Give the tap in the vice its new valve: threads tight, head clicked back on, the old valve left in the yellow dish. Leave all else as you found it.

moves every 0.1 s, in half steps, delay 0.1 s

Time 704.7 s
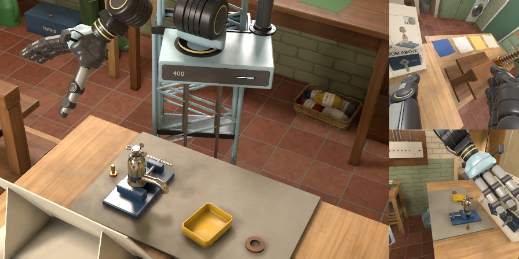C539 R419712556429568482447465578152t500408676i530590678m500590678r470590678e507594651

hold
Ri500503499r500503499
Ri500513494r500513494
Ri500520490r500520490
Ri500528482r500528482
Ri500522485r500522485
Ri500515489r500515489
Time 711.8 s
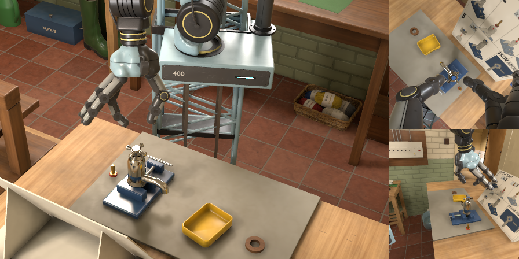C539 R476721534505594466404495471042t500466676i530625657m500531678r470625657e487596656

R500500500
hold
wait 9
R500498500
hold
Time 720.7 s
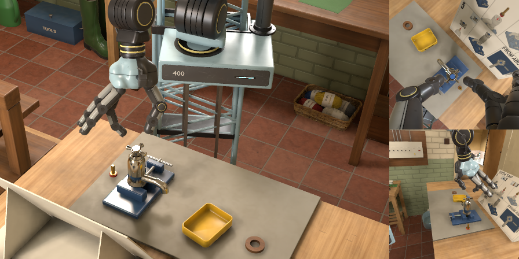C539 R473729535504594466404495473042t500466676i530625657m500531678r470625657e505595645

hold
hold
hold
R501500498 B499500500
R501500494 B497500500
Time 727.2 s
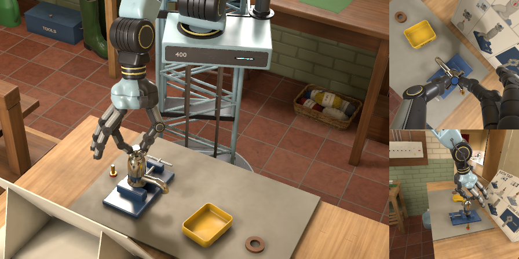C539 R474744535505594466404495472015t500481674i530599674m500519677r470599674e498604644

R501466503500496500500i500496502r500496502
R505458502499492502500
R517454506501486503500
R538462513501480503500
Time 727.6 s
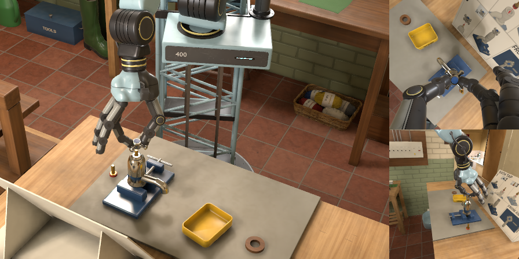C539 R475738535505594466405494470015t500481674i530595676m500519677r470595676e499602647

R565486521500474504500
R587514531499466506500
R602530535499462506500
R606536537499460506500
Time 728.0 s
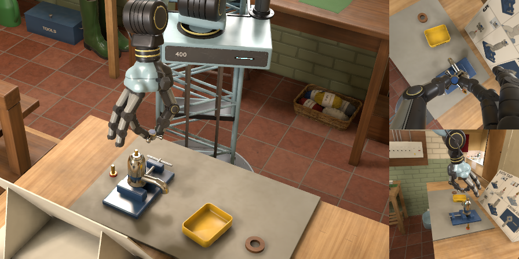C539 R486734539508594467412491454015t500480674i530595676m500519677r470595676e503600653

R606538537500466504500
R606542537501472503500
R601552535502482496500
R591564532503492493500
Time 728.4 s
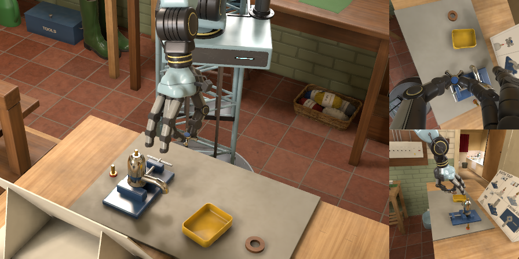C539 R508742547512594469426487434015t500480674i530595676m500519677r470595676e506599654

R572580526503498493500
R556592521503498493500
R535602514501500492500
R518602508501500492500
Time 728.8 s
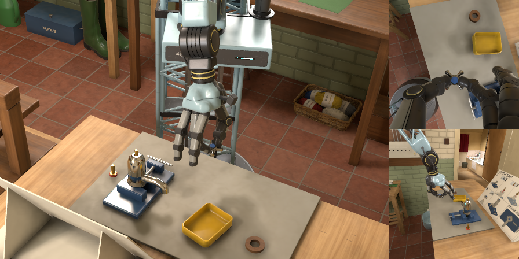C539 R523757553517594471428492431015t500480674i530595676m500519677r470595676e506602645

R505588502
R502568501
R500544500501500498500
R499528502
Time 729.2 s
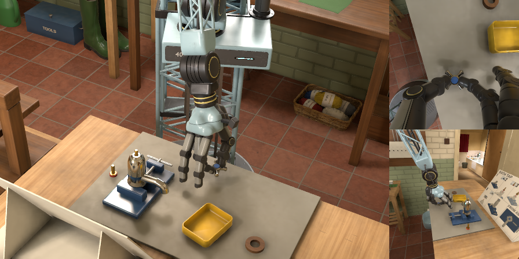C539 R526775554520594472428495430015t500480674i530595676m500519677r470595676e498610630

R498514499
hold
hold
Rt500521490m500464482
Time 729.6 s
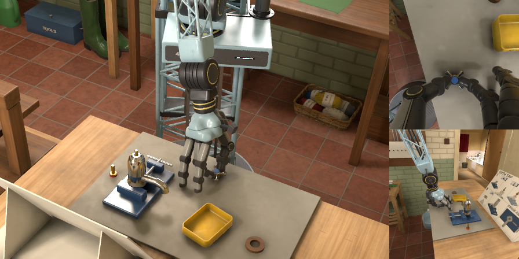C539 R526778554521594472428495430015t500481674i530595676m500519677r470595676e496612627

R500504500499498502500t500508497m500487495
Rt500499500m500499500
Rm500501500
Rt500499500
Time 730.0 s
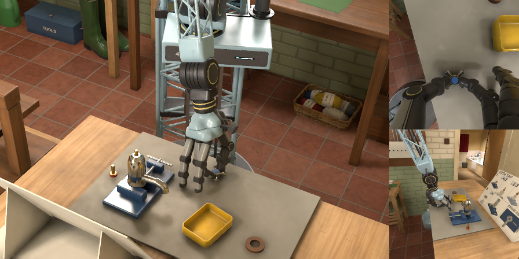C539 R526778554520594472429495430017t500480674i530595676m500521677r470595676e496612627

R499500502500502500500t500498500m500499499
R500484500502510496500t500496500m500501499
R500462500505522494500t500491501i500510495m500506500r500510495
R498442499509534491500t500485501i500519489m500512500r500519489e540468547
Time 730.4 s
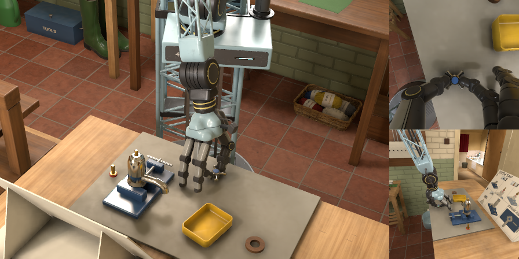C539 R526778554520594472427496432021t500478674i530595676m500522677r470595676e496612628

R500434500513544491500t500485502i500520488m500513501r500520488e555466553
R498432499516548490500t500486501i500519487m500512501r500519487e561468554
R495432496516552490500i500513491r500513491
R490432493518556490500i500508494r500509493
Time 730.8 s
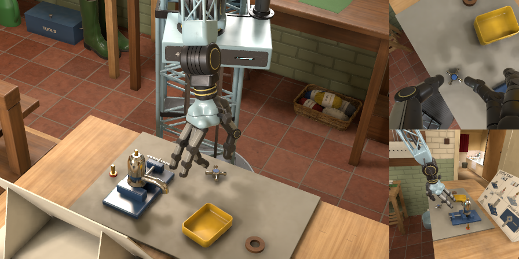C539 R526766554519595474411506455049t500463676i530615664m500535678r470615664e506605638

R482434492518560490500i500504497
R471436487519564491500i500501499
R459440484521570492500i500503498r500501499
R446444478521576492500i500502498
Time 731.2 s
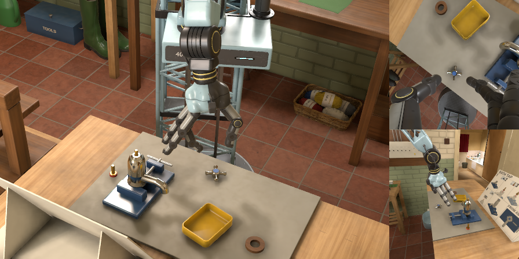C539 R522752552516596478401515495057t500459675i530623659m500539678r470624658e515601647

R433454474521582492500
R424466470521586492500
R416478466522590495500
R413484465521592498500
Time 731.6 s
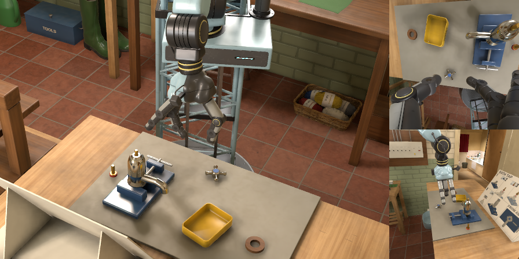C539 R510743548512598485416518551057t500458675i530625657m500539678r470624657e517602646

R408486465520596500500
R405488463517598501500
R405490463514596502500
R406490464514590504500
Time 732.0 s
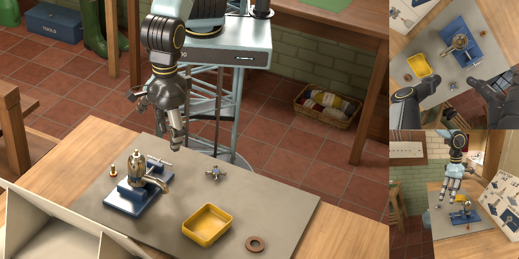C539 R491739541505600493466508594057t500458675i530625657m500539678r470624657e520606636

R422498473511576505500
R442516478507560503500
R470544489503554503500
R486566496501554503500e544542445
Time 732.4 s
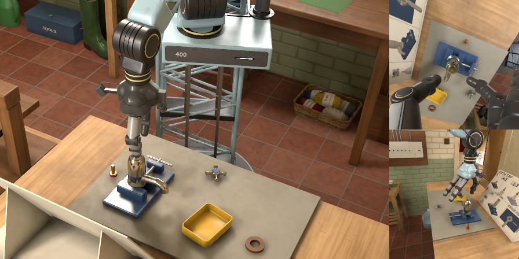C539 R476739535501600499520500598057t500458675i530625657m500539678r470624657e522613624

R498566499501542503500e559546448
R503550499499522502500e552540458
R500530500e534526474
R498518504e523518484
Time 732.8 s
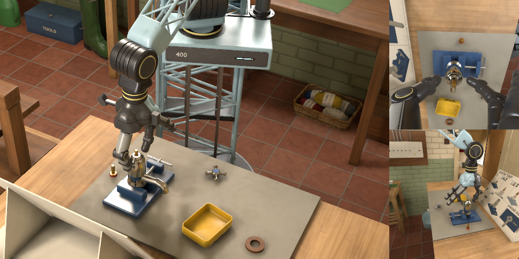C539 R474752534500600500548500588057t500458675i530625657m500539678r470624657e533622613

R500512500e517514488
R502508501e516512490
hold
hold
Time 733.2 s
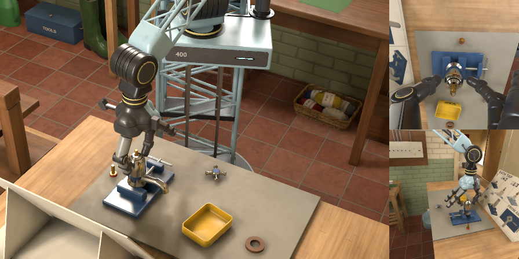C539 R474754534500600500548500588057t500458675i530625657m500539678r470624657e536624611

hold
hold
hold
R498500499500498500500t500502500m500497500
Rt500506500m500494500
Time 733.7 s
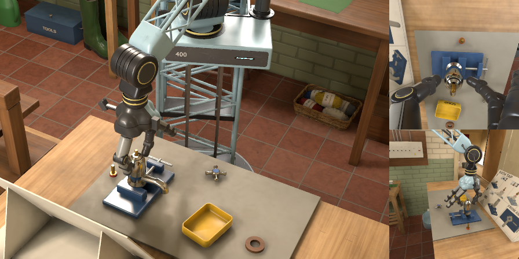C539 R474754534500600500547500588057t500458675i530625657m500539678r470624657e536624611

Rt500509500m500490500
Rt500506500m500495500
Rt500504500m500495500
R500500500500496500500t500501501m500500499
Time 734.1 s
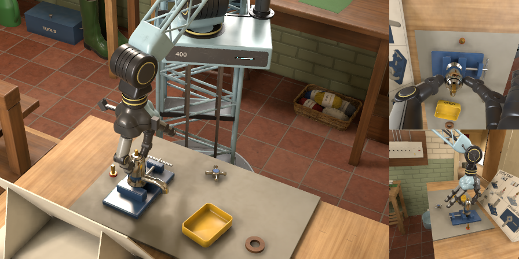C539 R474754534500600500547500588044t500465676i530625657m500532678r470624657e535625611

R500502500500474500500t500511497i500497503m500481494r500497503
R500502500500448500500t500524492i500493506m500463485r500493506
R500502500500424500500t500533487m500452477
R498500499500408500500t500529489i500492506m500457480r500492506
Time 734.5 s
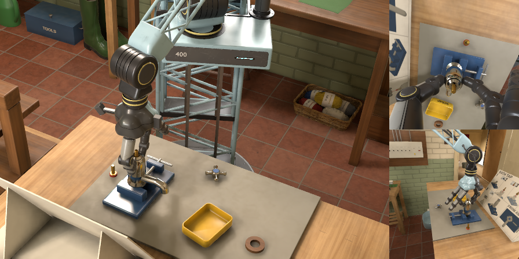C539 R474755534500600500517500598038t500468675i530619662m500529677r470619662e531623612

R498500499500400500500t500528490i500492506m500459482r500492506
R498500499500398500500t500525491i500492506m500461484r500492506
R500500500500398500500t500524492i500492505m500463485r500492505
R500500500500398500500t500523492i500492505m500465486r500492505
